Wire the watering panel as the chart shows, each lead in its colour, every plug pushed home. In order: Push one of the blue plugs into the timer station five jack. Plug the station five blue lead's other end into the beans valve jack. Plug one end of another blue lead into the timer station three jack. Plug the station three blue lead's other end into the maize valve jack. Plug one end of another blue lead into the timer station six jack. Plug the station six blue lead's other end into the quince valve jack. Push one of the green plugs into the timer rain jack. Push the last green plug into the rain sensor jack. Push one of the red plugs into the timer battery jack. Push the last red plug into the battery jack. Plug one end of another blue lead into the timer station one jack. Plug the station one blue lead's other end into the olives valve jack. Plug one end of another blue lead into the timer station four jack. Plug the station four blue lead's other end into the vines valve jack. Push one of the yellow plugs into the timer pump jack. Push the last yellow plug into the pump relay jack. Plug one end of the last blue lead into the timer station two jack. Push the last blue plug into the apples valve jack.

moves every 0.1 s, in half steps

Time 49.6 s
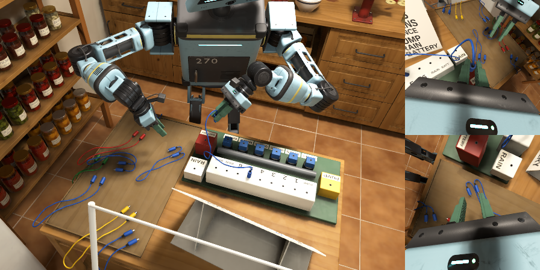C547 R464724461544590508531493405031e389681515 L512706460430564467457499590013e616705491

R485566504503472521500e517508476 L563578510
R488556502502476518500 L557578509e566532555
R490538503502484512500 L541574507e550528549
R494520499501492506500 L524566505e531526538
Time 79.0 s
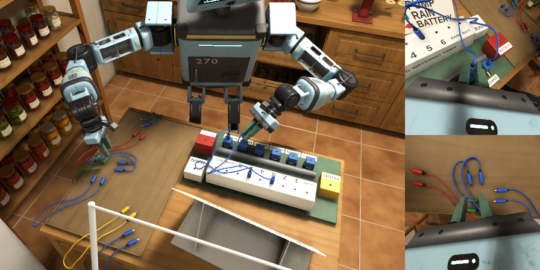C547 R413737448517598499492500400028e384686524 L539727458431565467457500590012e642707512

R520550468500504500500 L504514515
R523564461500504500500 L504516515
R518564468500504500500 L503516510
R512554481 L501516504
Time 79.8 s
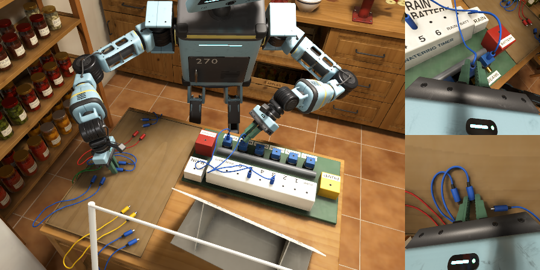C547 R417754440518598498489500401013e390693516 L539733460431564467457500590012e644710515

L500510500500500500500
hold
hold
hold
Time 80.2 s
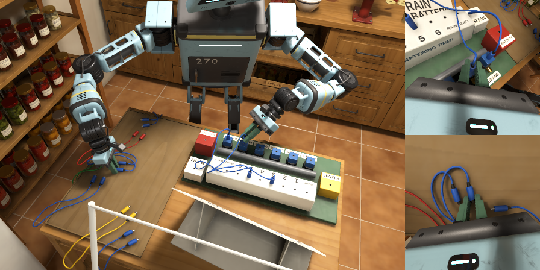C547 R417754440518598498489500401013e390693516 L539733460430564467457500590012e644710516

L498506498
hold
hold
hold
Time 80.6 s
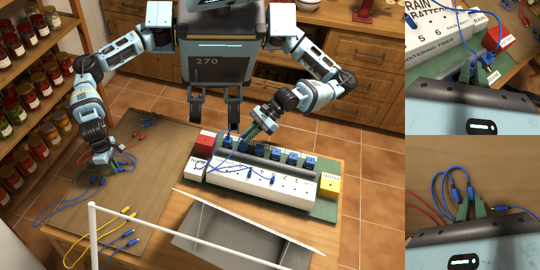C547 R417754440517598498489500401013e390693516 L539733460430564467457500591012e644710515

hold
hold
hold
R500490500 L500508498
R500474500 L500510498
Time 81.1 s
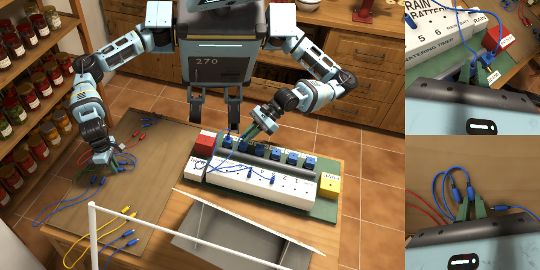C547 R417753441517598498490500401013e390693516 L539733460430564467458500591012e644710515

R500454500 L500512498
R500446498
R500458498 L498512498
R500478500502500500500
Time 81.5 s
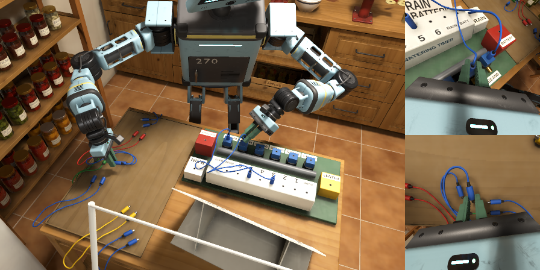C547 R418744441518598498489499401013e389690516 L539733460430563467458500591012e644710516

hold
hold
hold
hold
R510486501499502496500 L500514498
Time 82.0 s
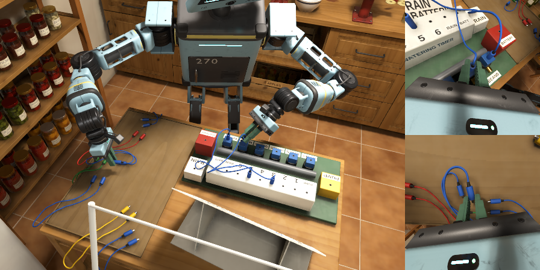C547 R418743441518598498489500401013e389689516 L539733460430564467458500591012e644710516

R524468505497504490500 L500518498
R541442511494506481500 L500522500
R559424516493506475500e483478522 L500524500
R566412519492508471500 L500520500
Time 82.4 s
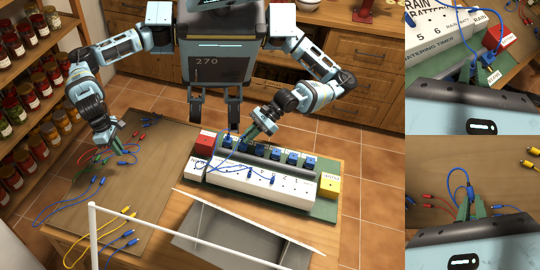C547 R426732443529595493485497401013e386686520 L539734460430563467458500591012e644711516

R570412521492510467500
R572418521492510465500
R574428522492508465500
R576434522492508465500
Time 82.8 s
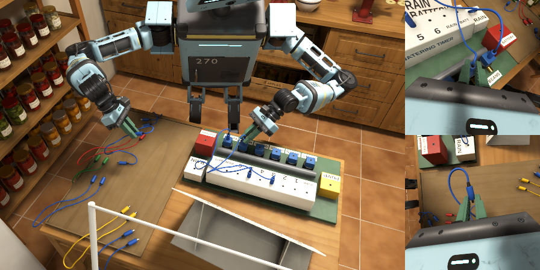C547 R444712449553583483476496403013e383684525 L539734460430563467458501591012e644711516

R574440522493508463500
R574450522493508463500
R574462522492508465500
R574470520494508465500
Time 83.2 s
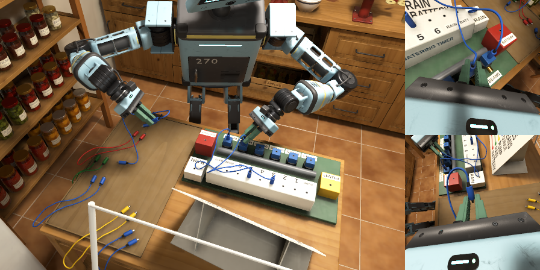C547 R458703453570568476470497405013e381685530 L539734460430563467458501591012e644711516

R571478515494506467500e494504513
R563494508495504475500
R553504499498502486500
R535510494499502492500
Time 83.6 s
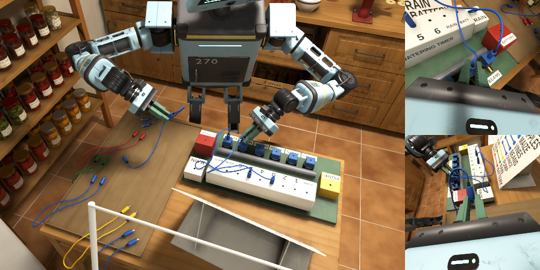C547 R472701455580553472466500406013e381686530 L539734460430563467457501591012e644711516

R517508494
R504506497500500500500
hold
hold
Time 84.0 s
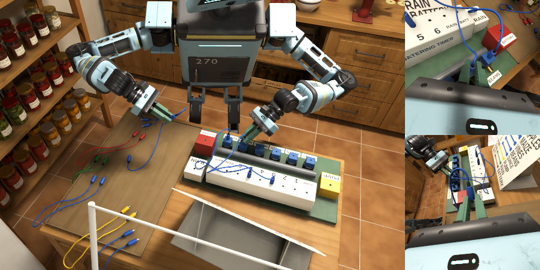C547 R473702455580552471466500406013e381687529 L539734460430563467458501591012e644711516

R500500498
hold
hold
hold
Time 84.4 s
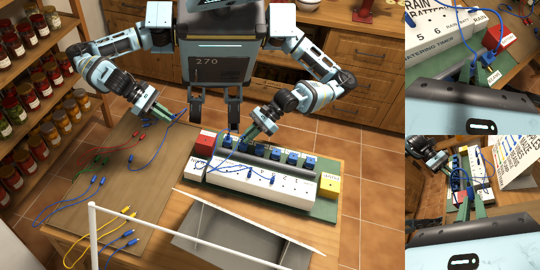C547 R473702455580552471466500406013e381687529 L539734460430563467458501591012e644711516

hold
L502512500
L502506500502500496511
L502504500
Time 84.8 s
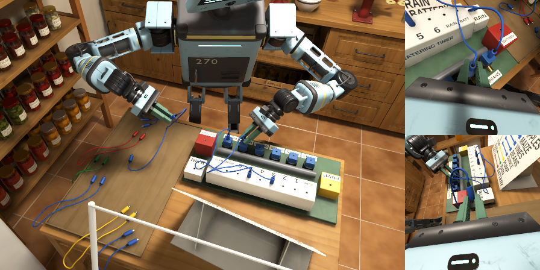C547 R473702455580552471466500406013e381687529 L539735461431564467458500591022e644711516

L500502500
hold
R500500500 L500498502
L507490505
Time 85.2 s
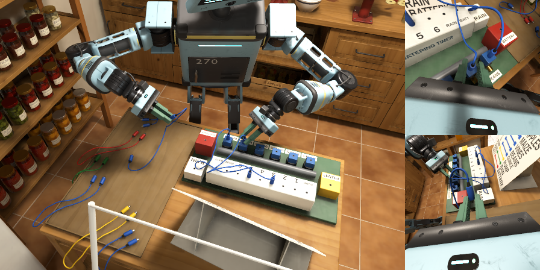C547 R474702455580552471466500406013e381687529 L539735461431564467458500591023e644711516

L517476508
L527456513
L528436516e528460514
L511420511e513458494
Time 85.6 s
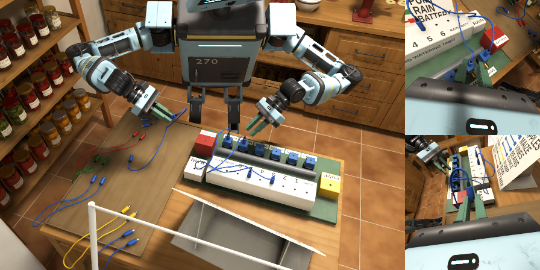C547 R474701455580552471466500406013e381687529 L545723464431564467457500590023e648705518

L489410507500500500511e492464471
L469408502502500502500e478472455
L456410498503500504500
L440432498507498511500
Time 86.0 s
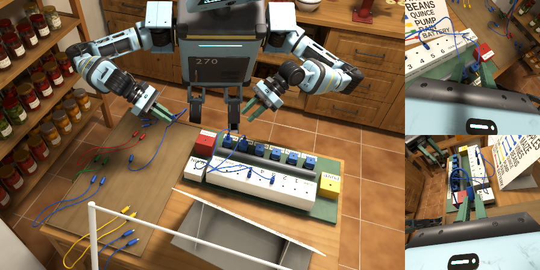C547 R474702455580552471466500406013e381687529 L537704464429563468457498590034e644698509

L426456497510496519500
L414480495513492528500
L408490494514492534500
L406496494514492534500
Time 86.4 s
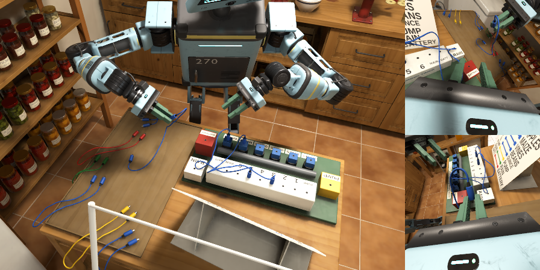C547 R474702455580552471466500406013e381687529 L519700463419550470455480587034e632703500

L406496494514492534500
L404498496516492534500
L404498494516492534500
L408496494514490534500e420556494
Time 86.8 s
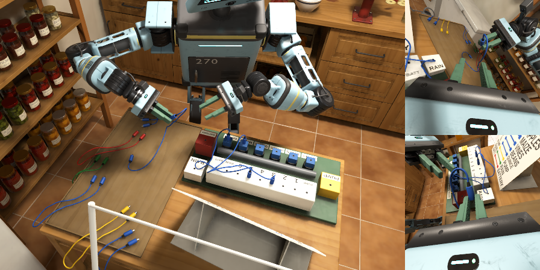C547 R474702455580552471466500406013e381687529 L501699462411534470457462582034e616715495

L414496495514492532500
L432498495511494526500
L452498496508494519500
L476498497
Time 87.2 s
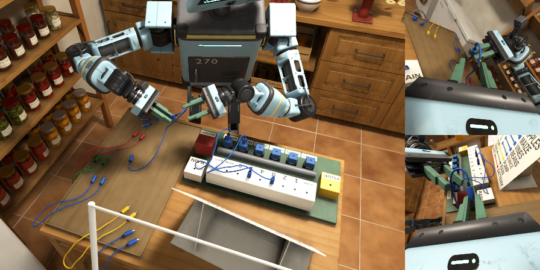C547 R474702455580552471466500406013e381687529 L485698461407519468463446576034e601725496

hold
hold
hold
L493498493
L482494486
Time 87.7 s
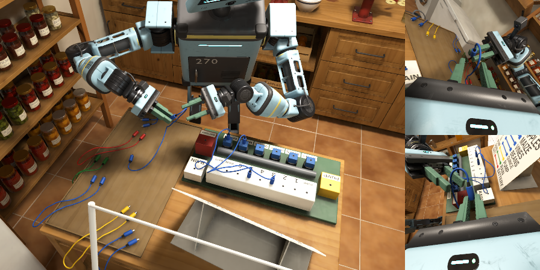C547 R474702455580552471466500406013e381687529 L484698460407519467462446576034e600725496

L467490478
L457490474
L462494479
L473500489500500502500
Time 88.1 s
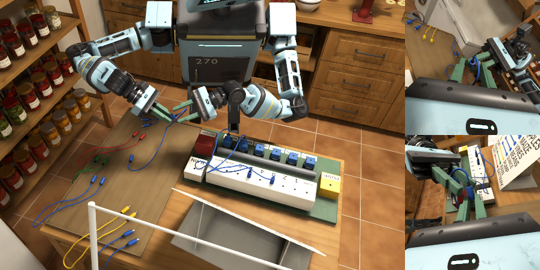C547 R473702455580552471466500406013e381687529 L476696455407519467462447576034e592723492

L485504494
hold
hold
L500500500500500500466
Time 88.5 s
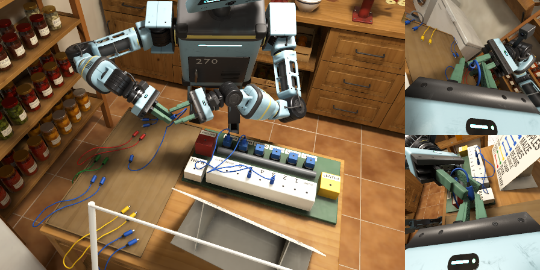C547 R474702455580552471466500406013e381687529 L474696454407518467463446576034e590723492

hold
hold
hold
R500500500500500500515
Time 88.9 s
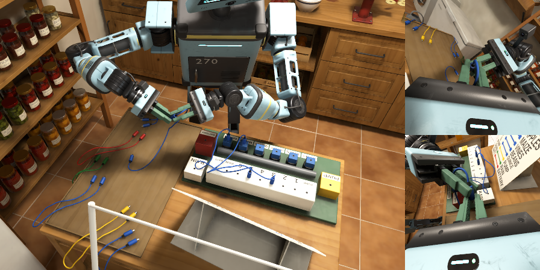C547 R474702455580552471466500406013e381687529 L474696454407518467463446576013e590723492

hold
hold
hold
hold
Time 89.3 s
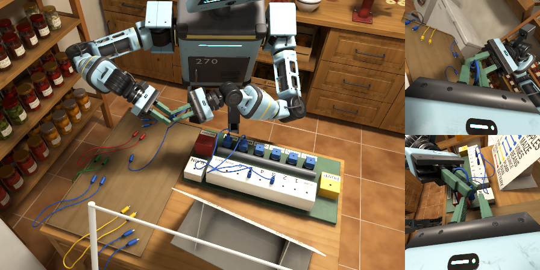C547 R474702455580552471466500406028e381687529 L474696454407518467463446576013e590723492

hold
hold
R485496504500500500503 L508494501
R468492510500498502500 L518488498e519488494
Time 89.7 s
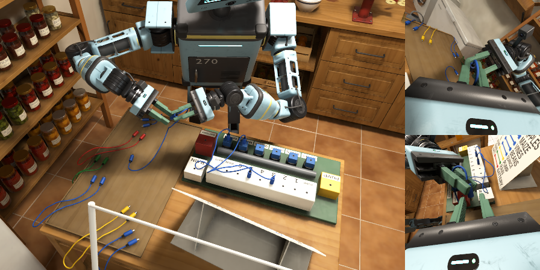C547 R473701455580552471466500406031e381687530 L475696454407518467463446576013e590723492

R448494512499494506500 L533482496
R436500508498490512500 L543482493
R436508498495484520500 L542488489
R439518488495480526500 L534494488
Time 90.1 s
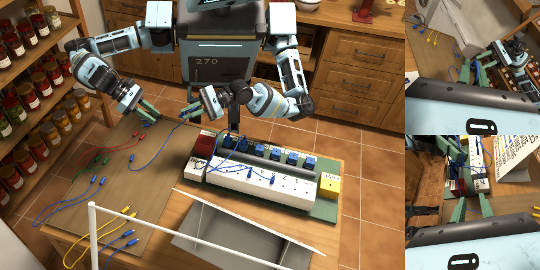C547 R460701456577559476473496404031e379685534 L483693453407518467463446576013e598720492

R441524484496478528500 L519498492
R441528484496476528500
R441532484496474528500 L500500500
R441536484499474526500
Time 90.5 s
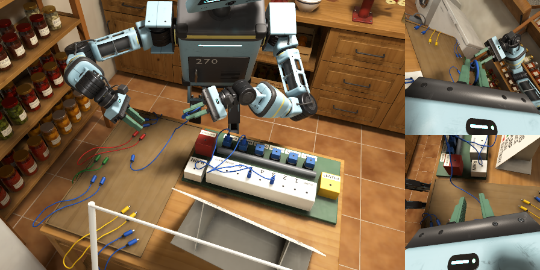C547 R446708453566574489495489401031e381685529 L485692452407518467463446576013e600720492

R441540484499474526500
R441544486499472526500
R441546486499472524500
R440550484501472524500e516498472
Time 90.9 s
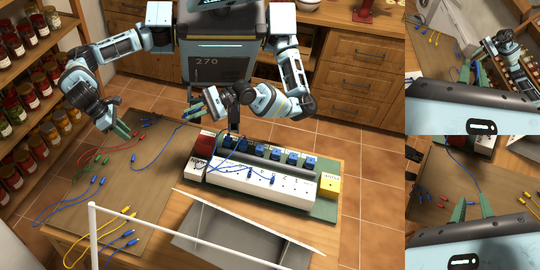C547 R433717450553585501518490402031e384686523 L485693452407518467463446576013e600720492

R441556484501472524500
R441558484501470522500
R441562486503470521500
R445558487504472519500
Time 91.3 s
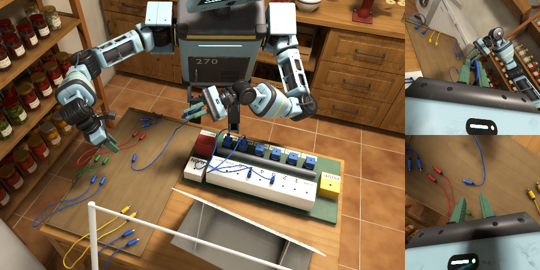C547 R420730447538592513540496409031e388687516 L485692452407518467463446576013e600720492

R457544488502480516500
R473528492500488512500
R486514496501494506500
hold
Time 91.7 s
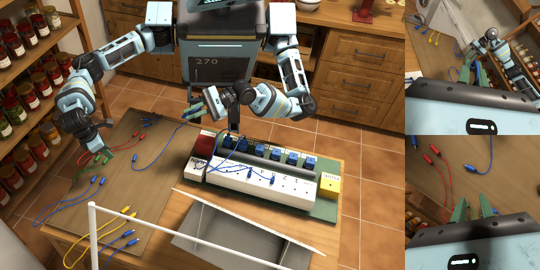C547 R415735445530594517548500412031e391688513 L485692452407518467463446576013e600720492

hold
hold
R505500505498504504500
R513500512495510507500
R523500523493518511500
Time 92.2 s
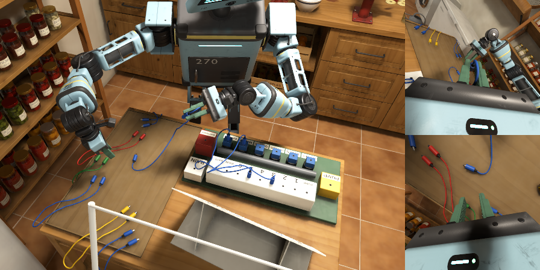C547 R416735446529595515546500411031e390688515 L485693452407518467463446576013e600720492

R530500530490524515500
R534502535490528519500
R538502535490530519500
R538502535488530517500
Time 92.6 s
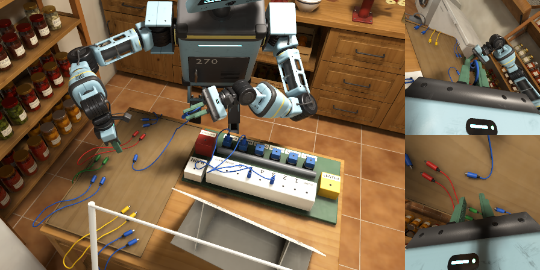C547 R423736453517599502527497404031e384688523 L485692452407518467463446576013e600720492

R536500537486530514500
R536500537484530514500
R536500535484530514500
R532500530487526510500
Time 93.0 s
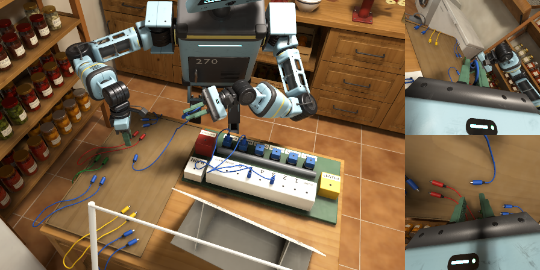C547 R431736461504599488506487401031e381687528 L485692452407518467463446576013e600720492

R525500523491520509500
R514500514495512505500
R505500507498512500500
R502500502499546492500
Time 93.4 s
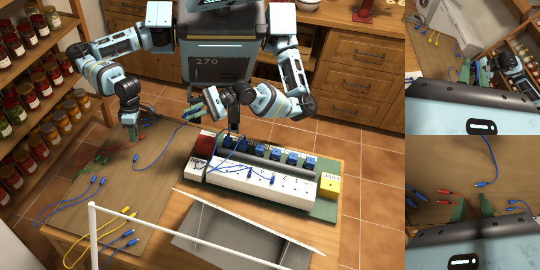C547 R435736464498598482494482402031e381687529 L485693452407518467463446576013e600720492

R500500500500584486500e500498498
R500500498498604482500
R500500498499608480500
R500500500499608480500
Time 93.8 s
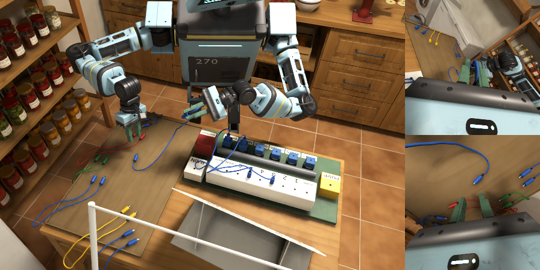C547 R435736464498598483430486430031e381688528 L485692452407518467463446576013e600720492

R500500500499608480500
R500500500498608482500e500500500
R500500502498600482500
R500500500500564488500
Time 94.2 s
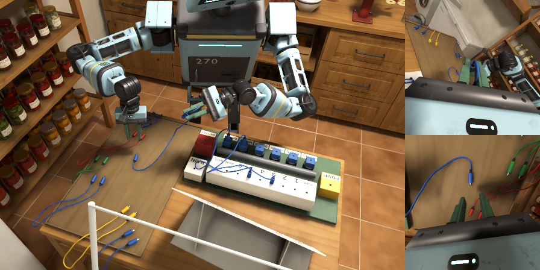C547 R435735464498598482400498500031e382688528 L485692452407518467463446576013e600720492

R500502500501524496500
hold
hold
R501514492500500500497
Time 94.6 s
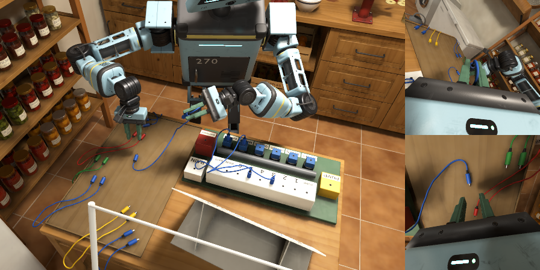C547 R435736464498598483401500511031e382688528 L485693452407518467463446576013e600720492

R502530484500502500500
R501552474500506500500
R502566466500508500500
R502564472
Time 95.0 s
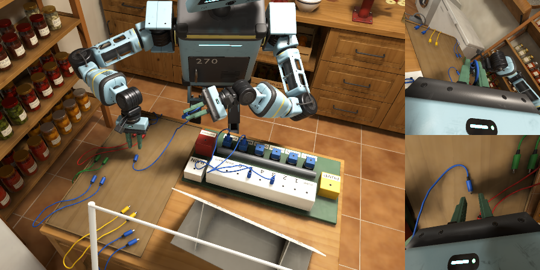C547 R435746459497599483401500515028e384693525 L485693452407518467463446576013e600720492

R502552484500502500500
R501536494
R500522498
hold
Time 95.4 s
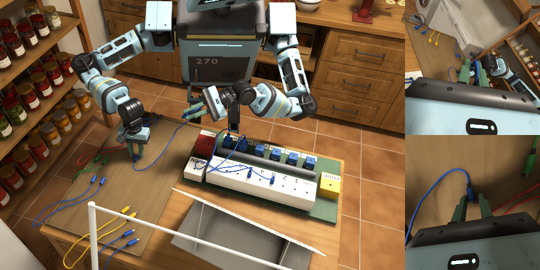C547 R435754457497599483401500516028e386696524 L485692452407518467463446576013e600720492

hold
R500502500500500500472
hold
hold
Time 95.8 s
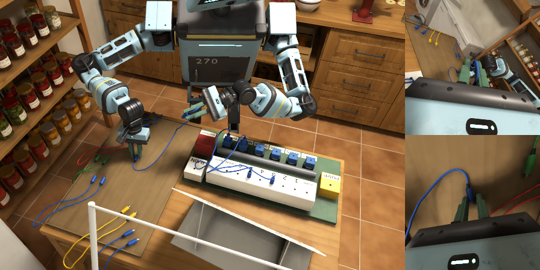C547 R435754457497599483401499516014e386696524 L485692452407518467463446576013e600720492

hold
hold
L500500500
hold
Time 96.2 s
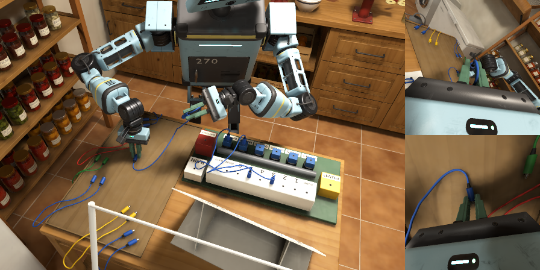C547 R435754457497599483401499516013e386696524 L485693452407518467463446576013e600720492

hold
hold
hold
hold
hold
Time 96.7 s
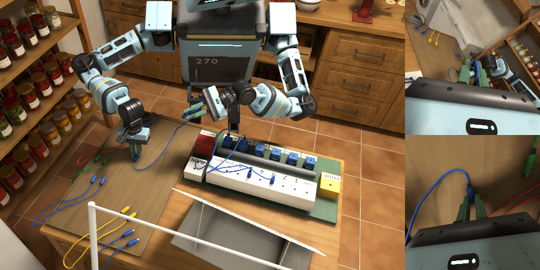C547 R435754457497599483401499516013e386696524 L485693452407518467463446576013e600720492

hold
hold
hold
R500490500
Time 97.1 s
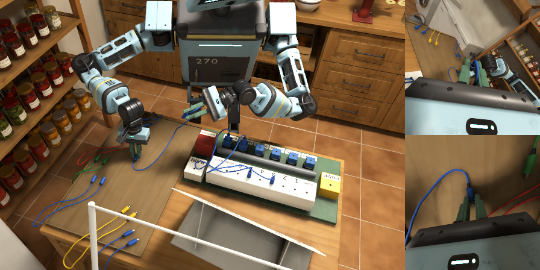C547 R435754457497599483401499516013e386696524 L485693452407518467463446576013e600720492

R500472500
R504446501496498498500e494474501
R510428501494494497500
R518420500491486495500 L502500500500500498500
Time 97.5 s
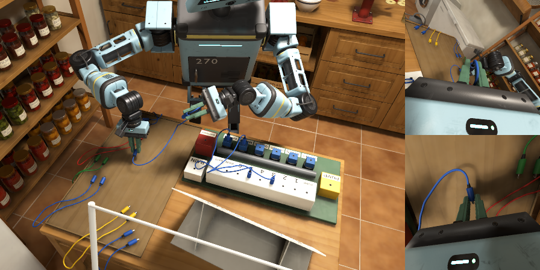C547 R436744457499598481401501514013e385692524 L485692452407518467463446576013e600720492

R526422499485480490500 L504502497501498496500
R532424500481476488500 L513504490497496492500
R536426501479472487500 L523504481496494485500
R538428501477472487500 L531506476497492479500
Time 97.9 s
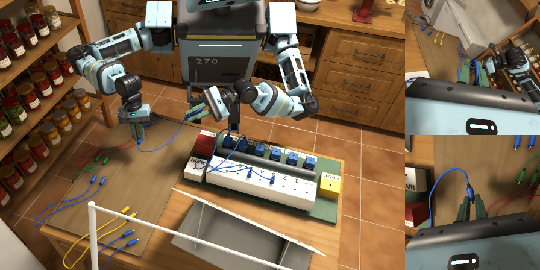C547 R443728457511594469401510495013e382688527 L488693450409523464458450575013e602717491

R538432501477472487500 L536506472495492475500
R538440501477474489500 L538508471495492475500
R538448501475474491500 L538508469495490475500
R536452501473476491500 L538508471495490473500e520460486
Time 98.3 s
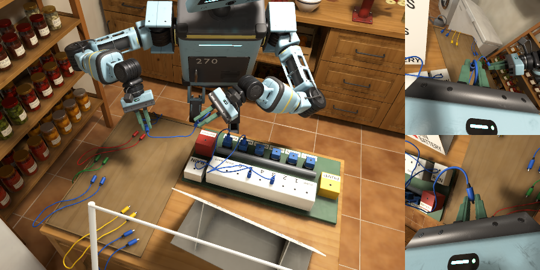C547 R451714457526586457405515473013e381685530 L496695443418538458444462574013e606710489

R536452501473476491500e492488517 L540506471495490473500e518458488
R538456501473476491500 L540506471495492475500e515462492
R536460501473476492500 L540504471495492475500
R536470503470478494500 L540508469495490475500
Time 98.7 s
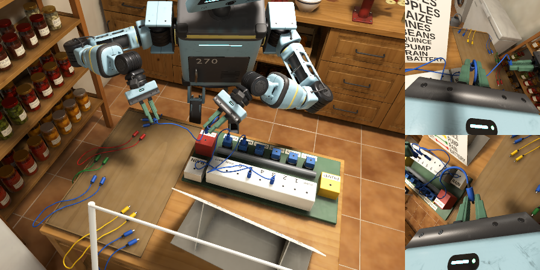C547 R459705457539575446412513454013e379684533 L505696437429551451434476571013e609702487

R536474501469478494500 L538506469495490473500
R536480503470480494500 L538506471495490473500
R536482501470480494500 L540504471495490475500
R537490495474484495500 L540512471495492479500
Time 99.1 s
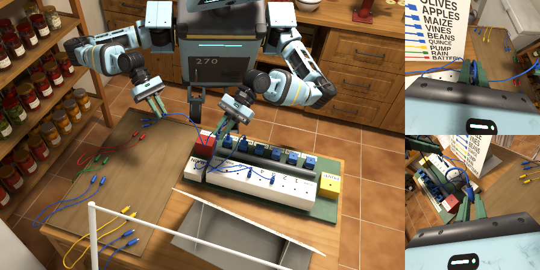C547 R467700458551560438421504439013e378685536 L513698430444561444425492566013e610696485

R536500486480488495500 L540518471496494483500
R531508482488492496500 L538528471497496490500
R520510482 L536536470
R511508491 L536542470
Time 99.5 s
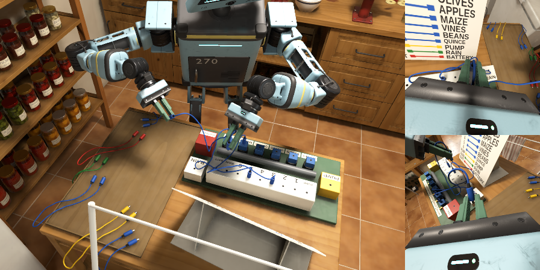C547 R473701454557552436425500434013e380688532 L521703424451564441423500564013e614696487

L538544473
R500500500 L536544474
L531546476
L523552481
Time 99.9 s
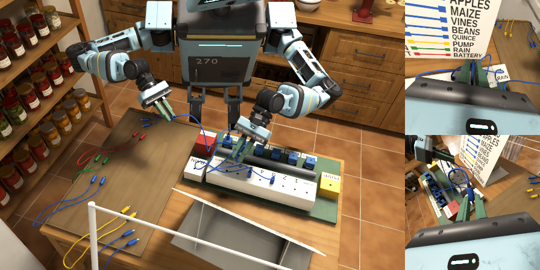C547 R474701454556552436425500434013e380688531 L528712419451564441423500564013e618701490

L514554488
L507546495
L502532498
L500518500
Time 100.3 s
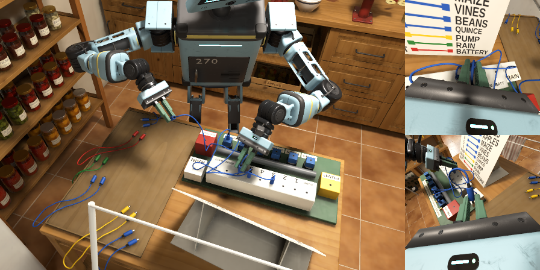C547 R474701454556552436425500434013e380688531 L531723417451564441423500564013e619705492

hold
hold
L499504506
L498510512
